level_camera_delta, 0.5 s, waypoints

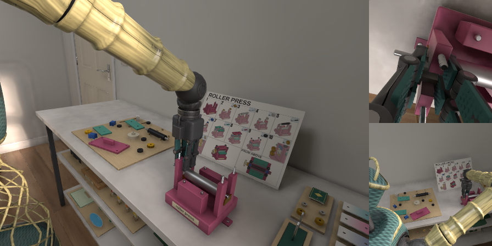R 25 323 528, 1 100 0, 73 -1 -68, 21. Base. Camera 442, 2 35 94, 100 -7 0

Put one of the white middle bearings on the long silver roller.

R499503501500500500515 B500500500
